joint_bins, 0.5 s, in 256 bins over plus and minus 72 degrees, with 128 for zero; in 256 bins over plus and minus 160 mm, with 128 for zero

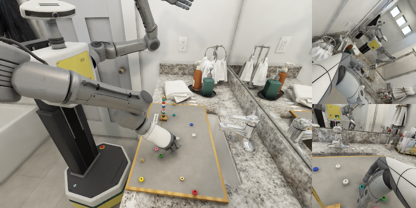R joints 107 63 -119 110 -134 39 -49, 656 -193 33, 19 40 -90, 92 -39 2, 9, tips 17 33 122, 18 69 124, 7 47 80, -11 44 71. L joints 74 57 -2 119 68 -99 136, 609 229 551, 50 -85 -19, -77 -53 35, 104, tips 9 10 133, 25 -112 135, 7 -113 135, -11 -113 131. Torso joints 677. Base. Camera 717 -609 512, -23 80 -55, 97 26 -2

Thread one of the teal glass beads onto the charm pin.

124 125 129 126 123 128 132 5 129 132 128 129 124 128 128 128 128 128 128 128 127 128 128 128 128 128 128 255 128 128 128 128 128 128 128 128 128 128 128 128 129 128 128 128
